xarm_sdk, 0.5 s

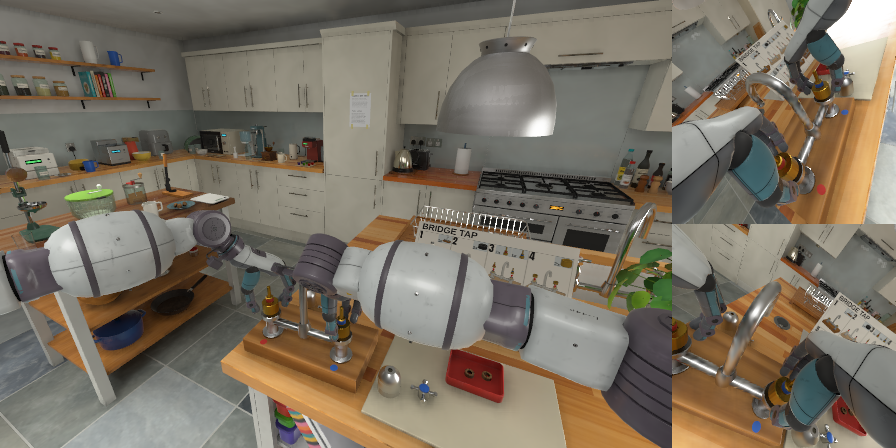R 683 243 142, 0 0 -100, 100 -9 0, 53, tips 21 21 153, 30 94 155, 6 94 155. L 685 443 141, 0 0 -100, -76 66 0, 53, tips 22 -21 153, 30 -95 155, 5 -95 154. Base. Head 23 22. Camera 166 36 618, 85 36 -38, 39 -92 0
right.set_servo_cartesian([682.7, 242.6, 142.5, 179.9, -0.1, 85.0])
right.set_gripper_position(375)
right.move_thumb(21.2, 21.4, 153.0)
right.move_index(30.0, 94.4, 154.6)
right.move_middle(5.8, 94.3, 154.5)
left.set_servo_cartesian([684.5, 442.5, 141.3, -179.9, -0.1, -131.0])
left.set_gripper_position(382)
left.move_thumb(22.2, -21.1, 153.1)
left.move_index(30.1, -95.2, 154.8)
left.move_middle(5.4, -94.6, 154.2)
base.move(0.0, 0.0, 0.0)
head.move(23.0, 22.1)

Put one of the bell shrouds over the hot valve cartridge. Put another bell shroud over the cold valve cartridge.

right.set_servo_cartesian([681.9, 241.2, 192.4, 179.9, -0.1, 85.1])
right.set_gripper_position(474)
right.move_thumb(21.2, 14.4, 152.9)
right.move_index(30.0, 101.2, 154.6)
right.move_middle(5.8, 101.3, 154.5)
left.set_servo_cartesian([692.2, 442.1, 209.7, -179.9, 0.0, -131.0])
left.set_gripper_position(467)
left.move_thumb(21.1, -15.1, 153.1)
left.move_index(30.2, -100.9, 154.8)
left.move_middle(5.4, -101.6, 154.2)
base.move(0.0, -0.1, 0.0)
head.move(22.9, 22.1)
